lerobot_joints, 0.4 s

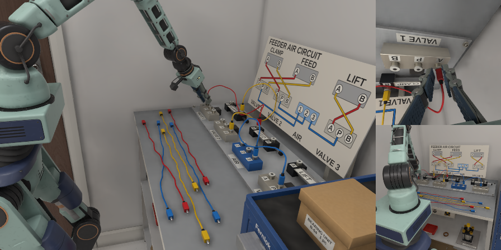R joints -30 53 -2 93 3 -4 -1, 649 338 74, 55 28 -79, -47 88 -1, 20. Torso joints 401. Base. Camera 272 -794 504, 23 87 -43, 97 -25 2
{"j1.pos": -30.4, "j2.pos": 53.0, "j3.pos": -1.8, "j4.pos": 92.9, "j5.pos": 2.9, "j6.pos": -3.9, "j7.pos": -1.2, "grip.pos": 14, "t1.pos": 401.0, "forward.pos": 0.0, "left.pos": 0.0, "turn_left.pos": 0.0}

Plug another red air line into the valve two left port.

{"j1.pos": -26.8, "j2.pos": 40.1, "j3.pos": 1.9, "j4.pos": 100.0, "j5.pos": 0.7, "j6.pos": 7.5, "j7.pos": -3.6, "grip.pos": 14, "t1.pos": 401.0, "forward.pos": 0.0, "left.pos": -0.2, "turn_left.pos": 0.0}
